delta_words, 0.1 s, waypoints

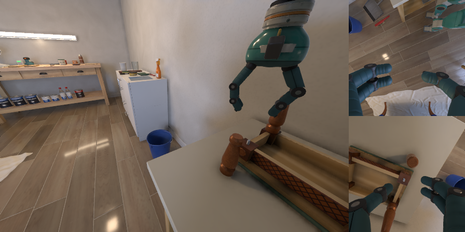R 189 108 250, 1 100 -1, -82 2 57, 51, tips 0 -35 145, 12 34 147, -12 34 146. L -302 -37 162, 0 100 0, 4 0 -100, 48, tips 0 33 130, 12 -32 131, -12 -32 130. Base. Head 0 28. Camera 1068, 0 47 88, 100 0 0

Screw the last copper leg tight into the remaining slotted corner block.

R left 17 down 23 near 11 ccw 23 open 1t500500500i500500500m500501500 L up 1 tipaway 0 open 1t500501500i500500500m500500501 B499500500
